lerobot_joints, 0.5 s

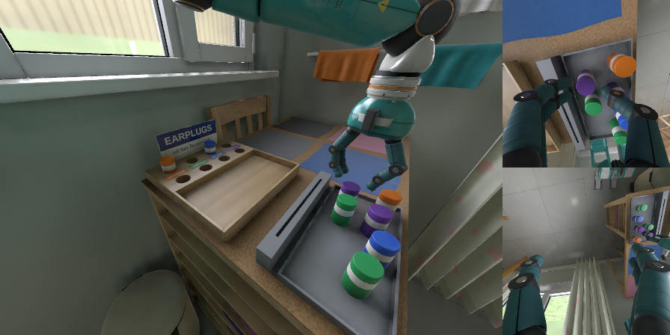R joints 118 74 -70 88 -64 114 137, 428 -270 465, 0 0 -100, 0 100 0, 126, tips 0 -75 146, 12 74 147, -12 74 147. L joints 88 42 -83 81 -91 77 -42, 517 117 88, 0 0 -100, -15 -99 0, 43, tips 0 30 146, 12 -29 146, -12 -29 146. Torso joints 480. Base. Head 46 31. Camera 171 64 277, 59 61 -52, 72 -70 0
{"right_j1.pos": 117.9, "right_j2.pos": 73.9, "right_j3.pos": -70.3, "right_j4.pos": 88.3, "right_j5.pos": -64.1, "right_j6.pos": 114.0, "right_j7.pos": 136.9, "right_grip.pos": 100, "right_thumb_x.pos": 0.0, "right_thumb_y.pos": -74.9, "right_thumb_z.pos": 145.6, "right_index_x.pos": 11.5, "right_index_y.pos": 73.6, "right_index_z.pos": 146.7, "right_middle_x.pos": -11.5, "right_middle_y.pos": 73.6, "right_middle_z.pos": 146.7, "left_j1.pos": 87.9, "left_j2.pos": 42.2, "left_j3.pos": -82.7, "left_j4.pos": 81.2, "left_j5.pos": -90.5, "left_j6.pos": 77.0, "left_j7.pos": -41.7, "left_grip.pos": 34, "left_thumb_x.pos": 0.0, "left_thumb_y.pos": 30.5, "left_thumb_z.pos": 145.7, "left_index_x.pos": 11.5, "left_index_y.pos": -29.2, "left_index_z.pos": 146.2, "left_middle_x.pos": -11.5, "left_middle_y.pos": -29.1, "left_middle_z.pos": 146.2, "t1.pos": 480.2, "forward.pos": 0.0, "left.pos": 0.0, "turn_left.pos": 0.0, "pan.pos": 45.8, "tilt.pos": 31.5}

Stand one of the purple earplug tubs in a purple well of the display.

{"right_j1.pos": 117.9, "right_j2.pos": 73.9, "right_j3.pos": -70.3, "right_j4.pos": 88.3, "right_j5.pos": -64.1, "right_j6.pos": 114.0, "right_j7.pos": 136.9, "right_grip.pos": 100, "right_thumb_x.pos": 0.0, "right_thumb_y.pos": -74.9, "right_thumb_z.pos": 145.6, "right_index_x.pos": 11.5, "right_index_y.pos": 73.6, "right_index_z.pos": 146.8, "right_middle_x.pos": -11.5, "right_middle_y.pos": 73.6, "right_middle_z.pos": 146.8, "left_j1.pos": 86.4, "left_j2.pos": 41.6, "left_j3.pos": -83.4, "left_j4.pos": 81.1, "left_j5.pos": -91.8, "left_j6.pos": 75.4, "left_j7.pos": -41.4, "left_grip.pos": 34, "left_thumb_x.pos": 0.0, "left_thumb_y.pos": 30.6, "left_thumb_z.pos": 145.7, "left_index_x.pos": 11.5, "left_index_y.pos": -29.3, "left_index_z.pos": 146.1, "left_middle_x.pos": -11.5, "left_middle_y.pos": -29.9, "left_middle_z.pos": 146.1, "t1.pos": 480.2, "forward.pos": 0.0, "left.pos": 0.1, "turn_left.pos": 0.0, "pan.pos": 45.8, "tilt.pos": 31.5}
